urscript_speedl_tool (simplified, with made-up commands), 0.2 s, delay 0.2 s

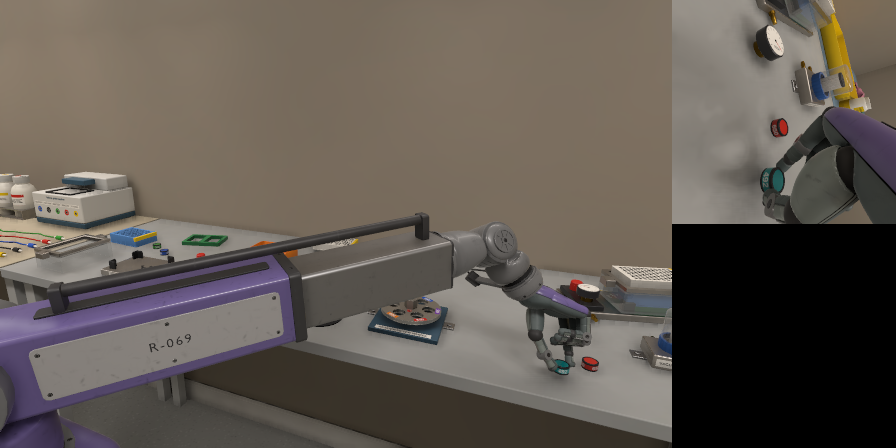R 377 398 591, 10 90 -41, 97 0 25, 6, tips 15 28 121, 16 63 122, 7 34 81, -8 30 74, -17 31 65. Base. Camera 431, 0 27 96, 100 0 0

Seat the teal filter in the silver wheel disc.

speedl(in_tool([0.161, -0.106, -0.135, -0.07, 0.00, -0.13]), a=5)
rq_move(255)
set_thumb([0.000, 0.000, 0.000])
set_index([0.000, 0.000, 0.000])
set_middle([0.001, -0.004, -0.012])
set_ring([0.000, -0.002, -0.005])
set_little([-0.002, -0.002, -0.009])
set_base([0.000, 0.000, 0.00])
